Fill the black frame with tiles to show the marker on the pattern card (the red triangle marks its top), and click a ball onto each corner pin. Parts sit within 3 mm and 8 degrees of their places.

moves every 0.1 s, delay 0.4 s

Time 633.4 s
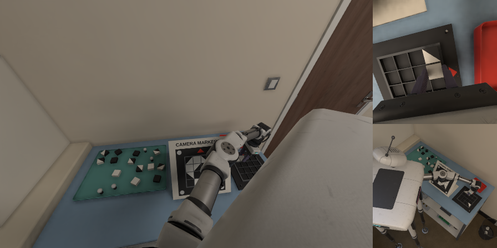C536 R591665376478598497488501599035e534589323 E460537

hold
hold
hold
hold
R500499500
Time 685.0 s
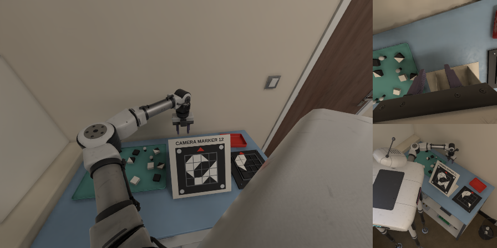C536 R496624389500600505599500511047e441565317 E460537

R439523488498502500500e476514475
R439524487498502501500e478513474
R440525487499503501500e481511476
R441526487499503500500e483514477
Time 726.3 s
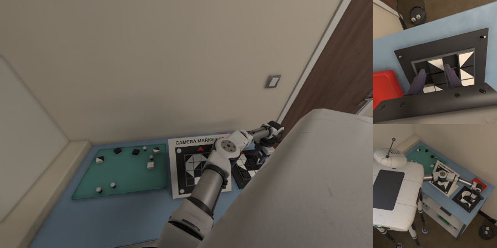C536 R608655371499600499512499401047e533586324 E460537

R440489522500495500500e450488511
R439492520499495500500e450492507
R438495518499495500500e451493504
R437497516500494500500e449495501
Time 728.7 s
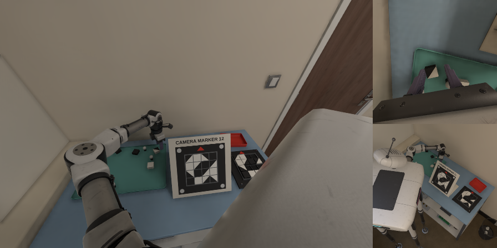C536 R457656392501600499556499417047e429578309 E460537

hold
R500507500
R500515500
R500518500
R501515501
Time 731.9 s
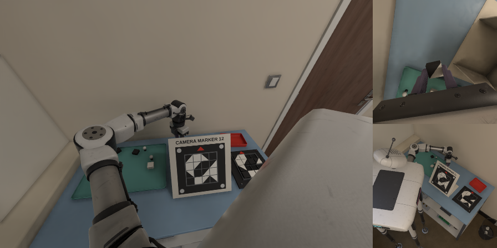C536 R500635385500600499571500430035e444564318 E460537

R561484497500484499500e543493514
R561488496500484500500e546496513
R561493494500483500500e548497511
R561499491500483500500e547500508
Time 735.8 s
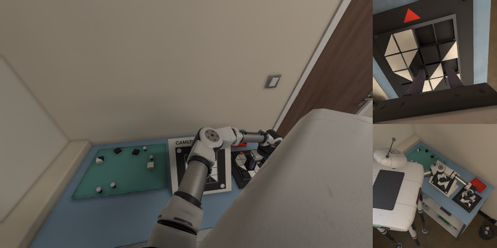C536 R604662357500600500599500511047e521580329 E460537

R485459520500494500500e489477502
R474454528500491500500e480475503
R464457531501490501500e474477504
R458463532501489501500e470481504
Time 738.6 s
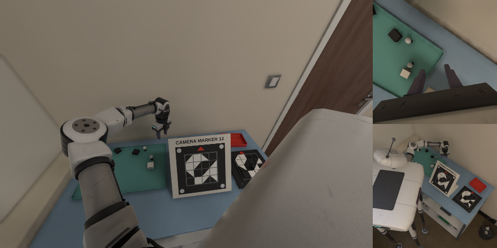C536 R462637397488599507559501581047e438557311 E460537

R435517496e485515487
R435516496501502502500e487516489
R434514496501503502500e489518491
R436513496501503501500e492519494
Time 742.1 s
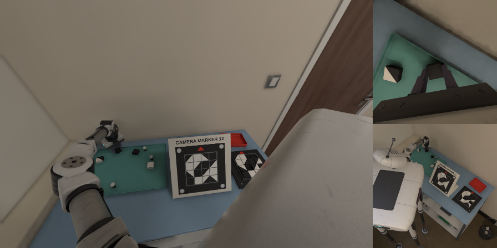C536 R388665393485598512564500577035e422584302 E460537

R553476508499496500500
R561486509500497500500
R565495509e510485508
R565497509500499499500e513487512
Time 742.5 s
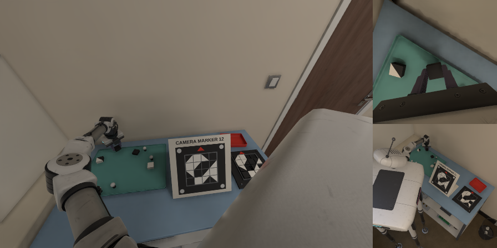C536 R393655394484598512562500579035e422575301 E460537

R565498509e516490515
R565497509e518492517
R566498509500501500500e521493518
R566497509500502500500e523495519
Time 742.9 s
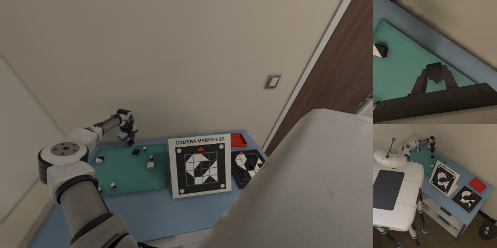C536 R418649398483598511559501581035e426568304 E460537

R565497509500503500500e525497520
R565497508500503499500e527498521
R565498507500504499500e528499520
R565498507500504500500e531500520
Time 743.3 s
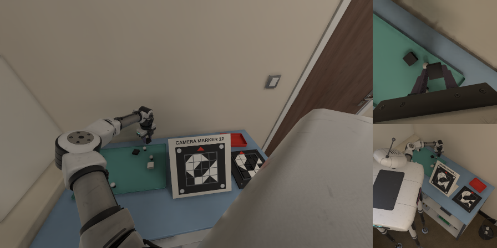C536 R443649401483598511559501581035e432565309 E460537

R565497507500505500500e533501519
R565497506500506500500e535501518
R565498504500506500500
R566498504500507500500
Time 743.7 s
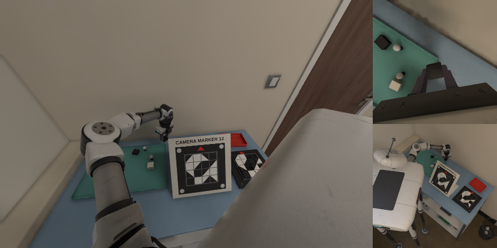C536 R470648404484598512562501578035e443564318 E460537

R566498503500508500500e539506514
R565498501500508500500e542502512
R564499499501509500500
R564499498501510499500
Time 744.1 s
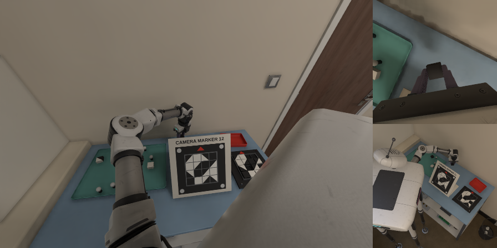C536 R497647406485598513568501573035e458565325 E460537

R565500496500510499500
R564500494500510500500e545506504
R564500492500511500500e547505502
R564500490501512500500e546507500
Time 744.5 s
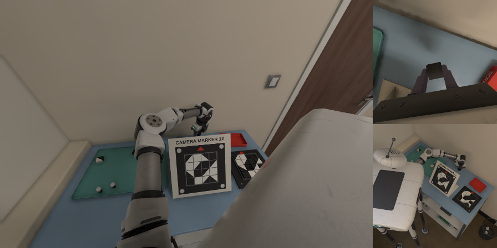C536 R528646406486598515578501563035e480568332 E460537

R563502486500512500500e545509497
R562502483500512500500e543508494
R561503480500512500500e543508492
R560504478501512499500e541507491
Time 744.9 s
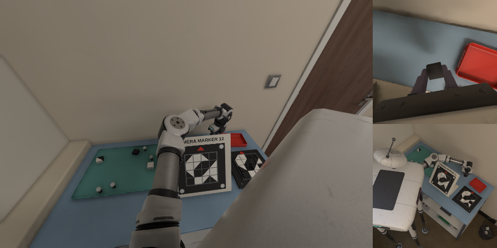C536 R552646404489598517585501552035e494570333 E460537

R558505475501512499500e539508490
R555507472500512500500e538509487
R551512470500512500500e536510487
R544517471500510500500e530512487
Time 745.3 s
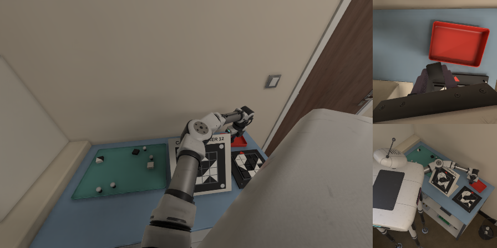C536 R582647396492598518594501534035e518575329 E460537

R531516478500507500500e520511490
R519512486500505499500
R508506493
hold
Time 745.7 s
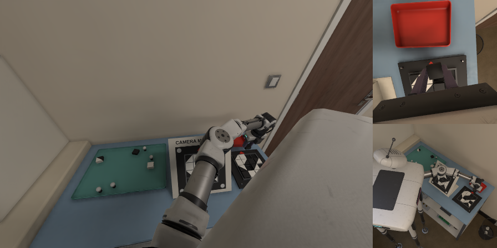C536 R602650386495598519598501519035e530577325 E460537

R500500500
hold
R500501500
R500505500
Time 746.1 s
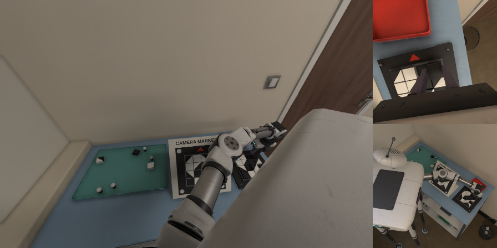C536 R611657378497598520599501511035e535582322 E460537

R500509500
R500511500
R500509500
R500508500
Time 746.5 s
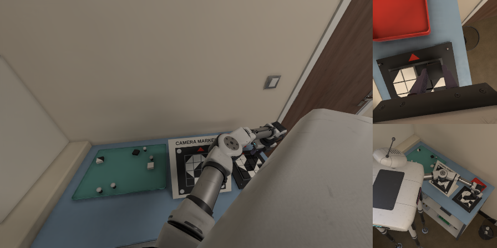C536 R611657379497598520599500511035e535582322 E460537

R500507500
R500506500
R500505500
hold
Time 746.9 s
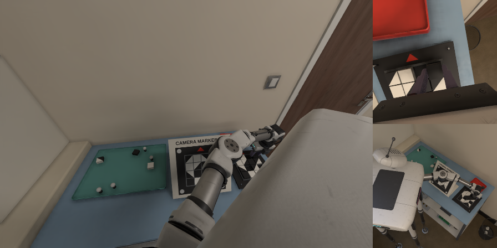C536 R611661378497598520599500511035e536585322 E460537

hold
hold
R500500500500500501514
R500500500500500501512
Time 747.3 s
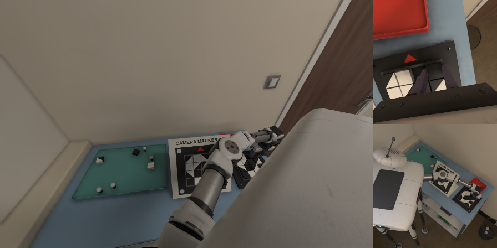C536 R611663378497598520599500511035e536586322 E460537

R500500500500500500500
hold
hold
hold
R500495502
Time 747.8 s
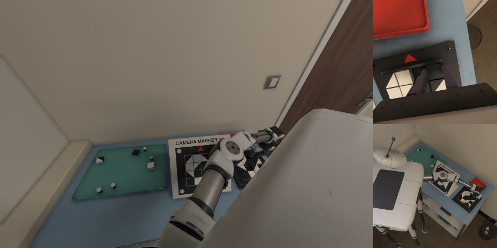C536 R611663378496598520599501511040e537587321 E460537

R500485504
R491476513500498500500
R474471524500495500500
R458474533500493500500e474482513
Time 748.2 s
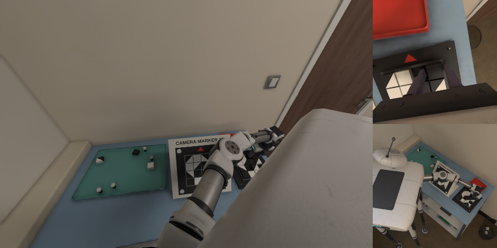C536 R611663379497598520599501511047e537586322 E460537

R449481534500492500500e468483515
R444487532500492500500e460487515
R442489529500492500500e457489514
R439492525500492500500e455488512
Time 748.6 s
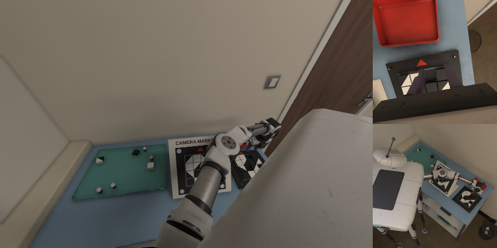C536 R602651388496598520598501517047e531580325 E460537

R438493521500492500500
R436495517500493500500
R435496513500494500500
R434499509500494501500e450489501
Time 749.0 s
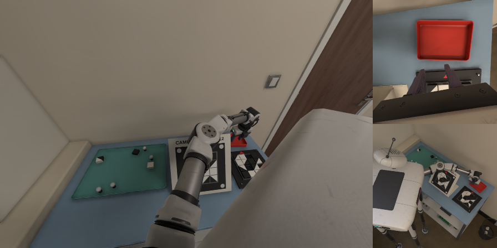C536 R581647399494598519596501527047e518576330 E460537

R434500505499494501500e452489498
R434501502499494500500e450491495
R433503499500495500500e448491491
R433503497500496500500e449492488
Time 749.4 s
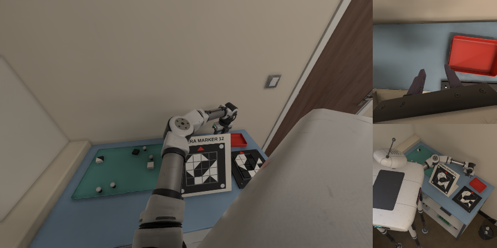C536 R550645406492598519592500538047e491570333 E460537

R434503494500496500500e451492485
R434504492499497500500e453494483
R434505490499498500500e454496480
R434505489500498500500e456496478
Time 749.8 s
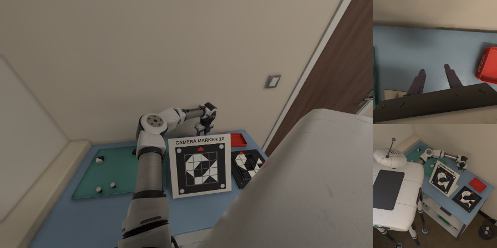C536 R525645406490598518590501544047e475567331 E460537

R435506488500498500500e458498476
R435506487e461498475
R435506486e463498473
R435506485e466499473
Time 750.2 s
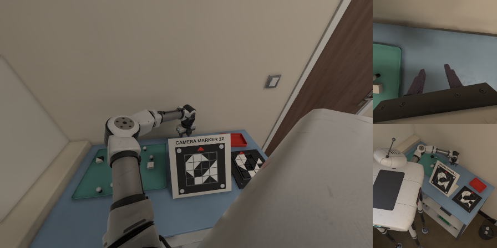C536 R497647403490598517588500548047e454564324 E460537

R435506484e468501472
R435505484e470502471
R435505484e473502471
R435505485500501500500
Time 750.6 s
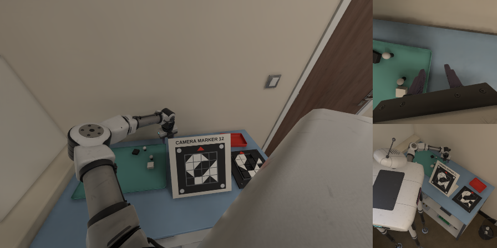C536 R467650397490598517587500549047e433563310 E460537

R435505484
R435504485500502501500e480507473
R435503485500502501500e484506477
R435503485500503500500e486508480
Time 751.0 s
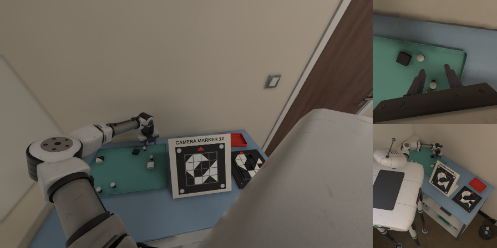C536 R439652390491598517588500548047e421564297 E460537

R435503485500503500500
R435502485500503501500
R436502485500503500500
R437502487500503500500e496514494
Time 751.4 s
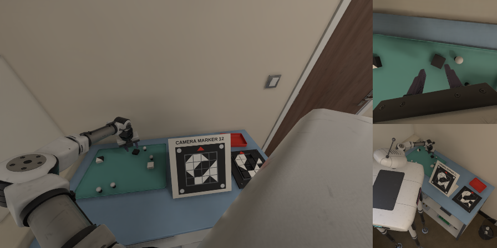C536 R415653385491598517589500546047e415567289 E460537

R439504488500503501500
R450504491500503501500
R465504493500502500500
R481502497
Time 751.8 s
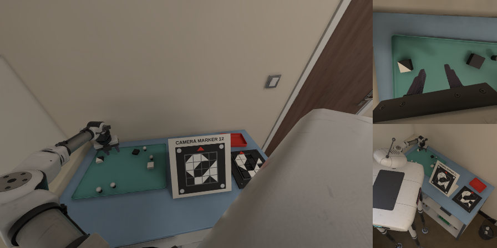C536 R385655378493598518591499541047e410575282 E460537

R492501498500501501500
hold
R500500500
hold
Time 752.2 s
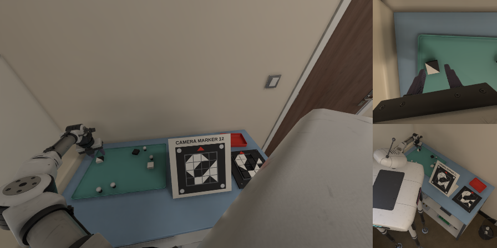C536 R369656375494598518592499538047e411581284 E460537

R500504501
R500510501
R501515500
R501515500
R500513500
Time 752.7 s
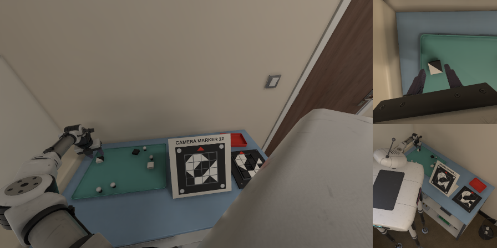C536 R368656375493598518593500538047e411581284 E460537

R500509500
R500505500
R500502500
hold
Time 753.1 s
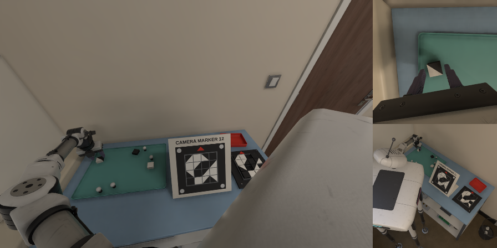C536 R369661375493598518593500538047e411584285 E460537

hold
R500500500500500500460
R500500500500500500460
R500500500500500500460
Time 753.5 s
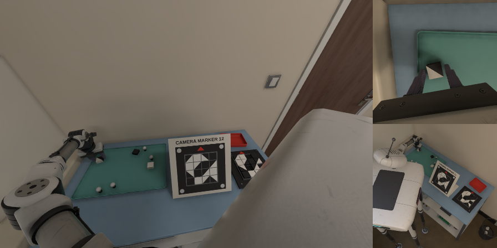C536 R368664375493598518593500537047e411586285 E460537

hold
hold
R500500500500500500465
hold
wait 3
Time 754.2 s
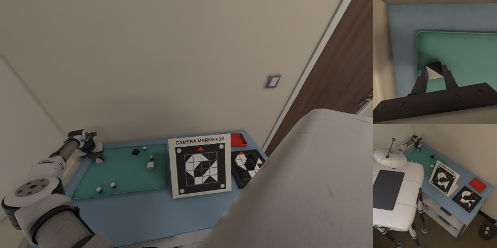C536 R368664375493598518593500538035e411586285 E460537

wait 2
R500490500e499490500
R503479501500499500500
R518468505500498500500
R535466509500496500500
R549470512500496500500e500470496
R557477513500496499500e503472500
R561484513500496499500e506475505
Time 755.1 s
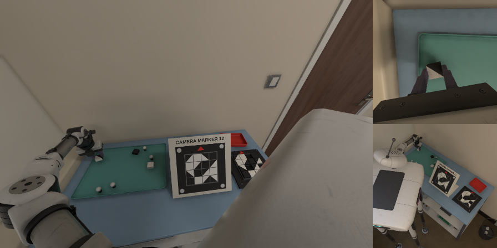C536 R369658375492598518592500539035e411582285 E460537

R561488513500495499500e508480508
R562490513499496499500e510484512
R562489513499496500500e512485515
R562489513500496500500e514484517
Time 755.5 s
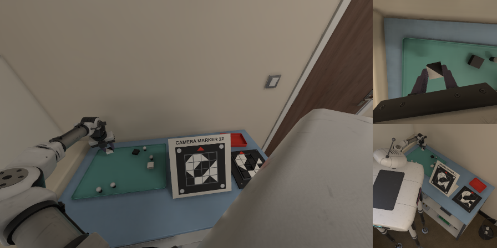C536 R390647380491598518590500544035e411570282 E460537

R562489513500497499500e516485518
R561489513500497499500e518487521
R562489513500497500500e520489522
R562489513500497500500e523490525
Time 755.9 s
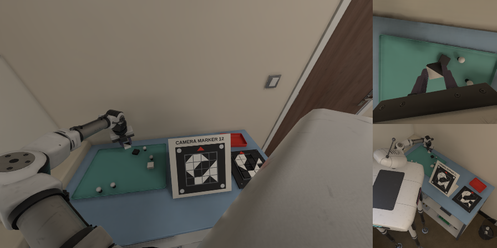C536 R420641386489598517586501551035e417560289 E460537

R562489513500498500500e521498524
R562489512500498500500e520506525
R561489512500498500500e524503526
R561488512500498500500e530497526
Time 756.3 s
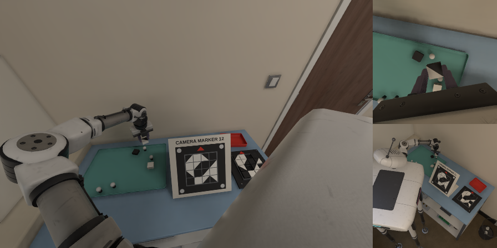C536 R443637391489598516584500554035e423556296 E460537

R562488512e533496526
R563489511e535497525
R563490510e537498524
R563491509e539499522
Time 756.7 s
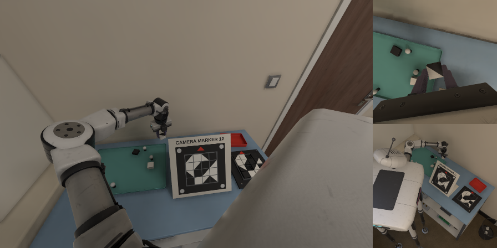C536 R472632396488598516582501557035e436556309 E460537

R563490509e541501521
R563491507500502499500e543502520
R563493506501503499500e544503518
R563495504501504500500e546504516
